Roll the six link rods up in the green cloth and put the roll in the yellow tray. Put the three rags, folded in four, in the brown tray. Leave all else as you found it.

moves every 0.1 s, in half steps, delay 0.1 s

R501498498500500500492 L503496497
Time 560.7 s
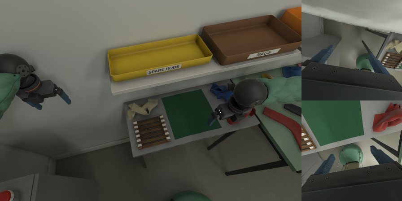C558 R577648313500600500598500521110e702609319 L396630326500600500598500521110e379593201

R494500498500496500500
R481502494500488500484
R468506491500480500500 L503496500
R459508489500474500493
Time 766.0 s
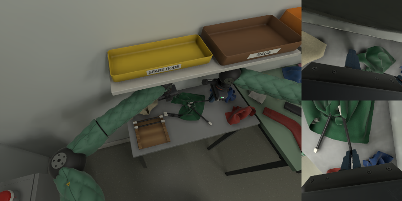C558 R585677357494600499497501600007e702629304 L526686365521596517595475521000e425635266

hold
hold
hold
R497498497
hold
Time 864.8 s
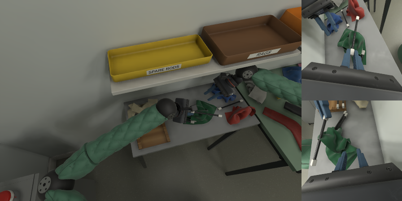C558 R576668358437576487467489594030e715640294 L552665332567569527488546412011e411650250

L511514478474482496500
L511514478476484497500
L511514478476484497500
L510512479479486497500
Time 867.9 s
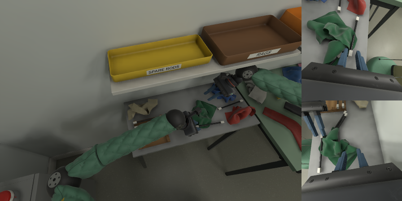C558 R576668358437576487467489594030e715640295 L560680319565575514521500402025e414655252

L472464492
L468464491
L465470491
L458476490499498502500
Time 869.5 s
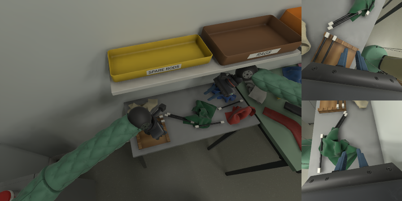C558 R576668358437576487467489594030e715640295 L511666309543590511548487413025e392636223

L418494482487480515500e483478464
L424494481488480514500e485486466
L425496483490480512500e485492463
L428494485492480509500e489488467
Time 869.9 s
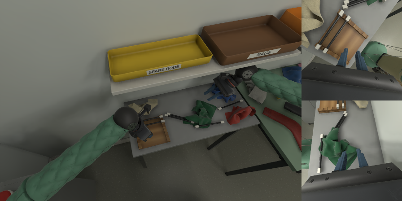C558 R576668358437576487467489594030e715640295 L492665305531595507564485424025e386631211

L428496485492478509500
L427498487492476509500
L426494491492474509500
L423496491492472509500
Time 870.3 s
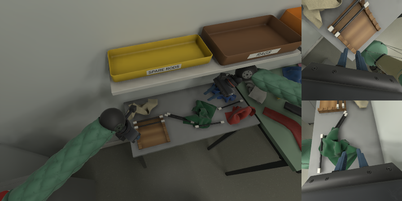C558 R576668358437576487467489594030e715640295 L479665302525597506574485435025e384629204

L424496493494472510500
L424496493494472510500
L427496492494472510503
L424496493494470510500
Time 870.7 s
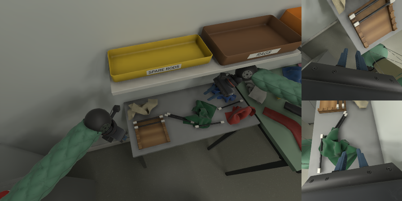C558 R576668358437576487467489594030e715640295 L461665301517598505588488454025e381628194

L429496494495470509500e494490479
L431496494495472509500
L433494495495472509500
L436496498495472509500
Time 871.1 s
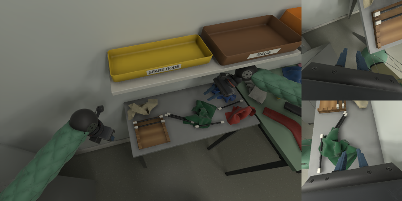C558 R576668358437576487467489594030e715640295 L445664300509599504596492474028e379626187

L440496496496474507500
L446496495496478507500
L450496497496480507500
L457496497496480507500
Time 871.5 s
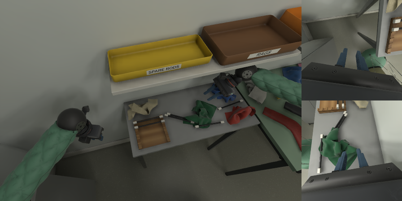C558 R576668358437576487467489594030e715640295 L434664299505600502599496490028e379626184

L464496495498484506503
L470496498499486504500
L479496497497490503500
hold
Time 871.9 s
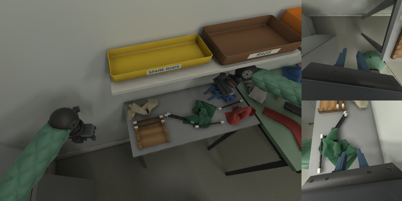C558 R576668358437576487467489594030e715640295 L426664299501600501600499502031e379626182

hold
hold
hold
hold
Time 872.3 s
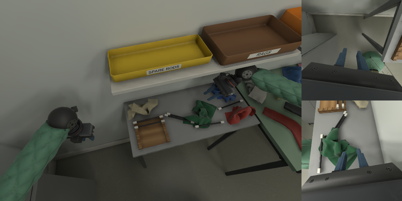C558 R576668358437576487467489594030e715640295 L425664299500600500600500504031e379626183

hold
hold
L504496501
hold
L504496498
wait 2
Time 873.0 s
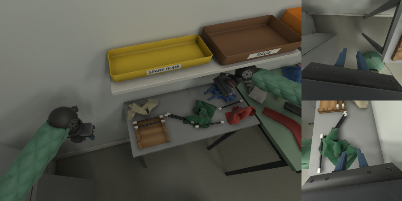C558 R576668358437576487467489594030e715640295 L425664299500600500600500504031e379626183

R504498490501500493497
R506500478502502489496
R505500470500504484500
R508500467500504482497
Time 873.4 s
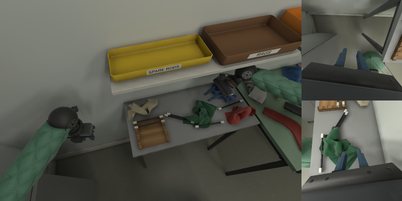C558 R576668356440579487467490594027e715639295 L425664299500600500600500504031e379626183

R507500464501504480500e493474508
R507502461503504479500
R508500460503504479500
R508502460501504477496
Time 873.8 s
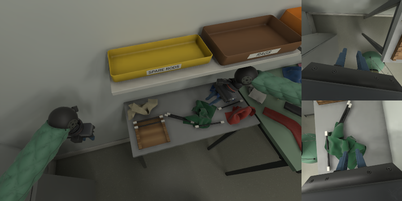C558 R577669348453588490469494595024e715632295 L425664299500600500600500504031e379626183

R507502461501504477500
R506500466503504479500
R506502466503504481500
R506504468503504481497
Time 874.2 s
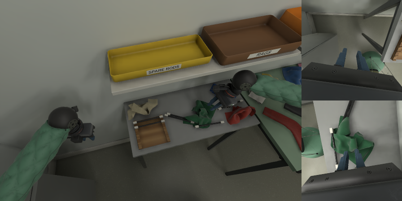C558 R578670340467594493471497596020e713629297 L425664299500600500600500504031e379626183

R505508467503506481500
R505510467503506481500
R506514466503504481500
R505512467503504481500e474488517
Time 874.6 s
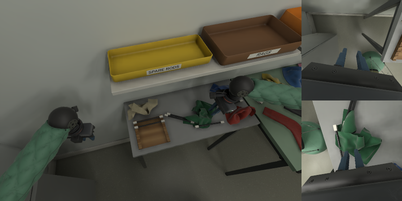C558 R579672334479598496474498597017e710627299 L425664299500600500600500504031e379626183

R503514469503504481500e474484517
R504512471503504481496e477490517
R505516473502504483500e474500517
R504510477503504487495e477496514
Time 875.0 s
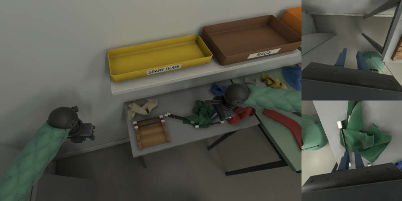C558 R580675328491600499477499597017e708624301 L425664299500600500600500504031e379627183

R504508480502502489500e481496513
R503506484501502493500 Le501500511
R502502491
R501500496501500498500
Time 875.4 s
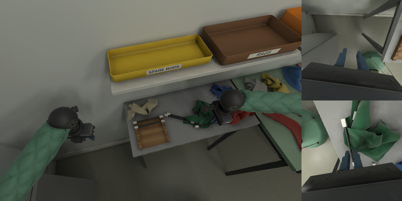C558 R580678324499600500479500598012e705623303 L425664299500600500600500504031e379626183

hold
hold
hold
hold
R504498498
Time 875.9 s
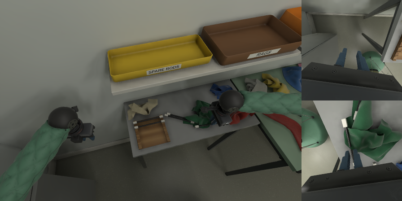C558 R580678324500600500479499598012e704622303 L425664299500600500600500504031e379626183

R506498500
hold
hold
hold
R498502499500502500500
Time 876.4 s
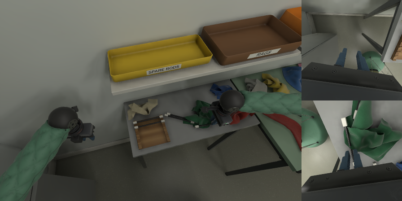C558 R580678324500600500479499598012e705623303 L425664299500600500600500504031e379626183

R495508496
R493512496500502500500
R493514496500502500500
R494512498500504500500
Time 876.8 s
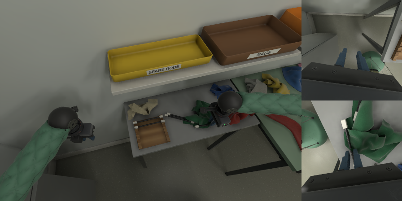C558 R579681324500600500480500598012e703624304 L425664299500600500600500504031e379626183

R497512497
R500510500
R501510498
R501508498
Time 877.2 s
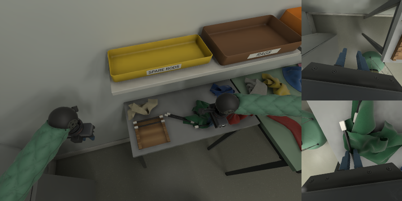C558 R578683324500600500482500598012e703625304 L425664299500600500600500504031e379626183

R501508498
R503508500
R503508500
R503508500
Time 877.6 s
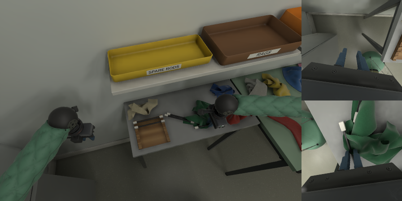C558 R578685324500600500482500598012e702626304 L425664299500600500600500504031e379626183

R501510498
R501514498
R503516500
R503520500
